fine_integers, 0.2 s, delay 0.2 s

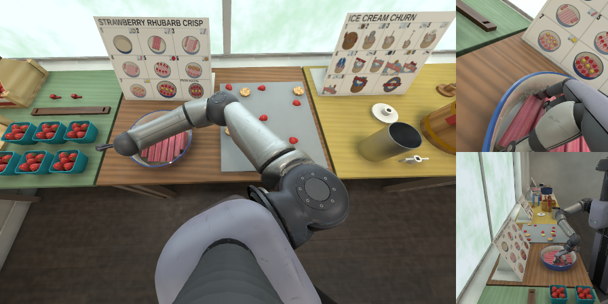R 522 171 25, 15 29 -95, 91 -41 2, 58, tips 14 -9 104, 13 87 105, 5 37 53, -8 36 47. Base. Head -26 67. Camera 104 -26 580, 35 -17 -92, -44 -90 0
52160,17147,2466,-24722,-15983,-4280,5839,1379,-879,10385,1295,8690,10457,525,3749,5296,-823,3587,4700,0,0,0,-4535,11691

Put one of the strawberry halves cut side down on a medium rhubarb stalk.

52291,15944,5620,-24819,-16060,-4094,6069,1276,-1005,10379,1297,8892,10382,525,3749,5797,-823,3487,5100,-11,-5,2,-4540,11667
